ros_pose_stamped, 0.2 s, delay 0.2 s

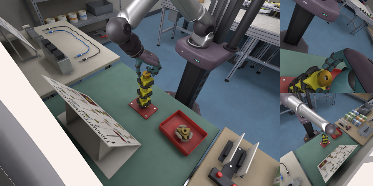R 520 61 248, 0 0 -100, -94 34 0, 45, tips 15 17 124, 23 76 126, 6 77 126, -10 40 66, -22 39 59. Camera 852 410 655, -44 -51 -74, -79 61 4
pose: {position: {x: 0.5204, y: 0.0606, z: 0.2485}, orientation: {x: -0.574, y: 0.819, z: -0.002, w: 0.000}}
gripper: {position: 0.0449}
thumb: {thumb_x: 0.0147, thumb_y: 0.0167, thumb_z: 0.1244}
index: {index_x: 0.0233, index_y: 0.0764, index_z: 0.1257}
middle: {middle_x: 0.0063, middle_y: 0.0768, middle_z: 0.1257}
ring: {ring_x: -0.0099, ring_y: 0.0404, ring_z: 0.0662}
little: {little_x: -0.0216, little_y: 0.0394, little_z: 0.0595}

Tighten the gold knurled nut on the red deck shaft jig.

pose: {position: {x: 0.5202, y: 0.0609, z: 0.2497}, orientation: {x: -0.567, y: 0.824, z: -0.002, w: -0.001}}
gripper: {position: 0.0324}
thumb: {thumb_x: 0.0148, thumb_y: 0.0227, thumb_z: 0.1244}
index: {index_x: 0.0233, index_y: 0.0690, index_z: 0.1257}
middle: {middle_x: 0.0063, middle_y: 0.0695, middle_z: 0.1257}
ring: {ring_x: -0.0099, ring_y: 0.0404, ring_z: 0.0663}
little: {little_x: -0.0216, little_y: 0.0394, little_z: 0.0591}
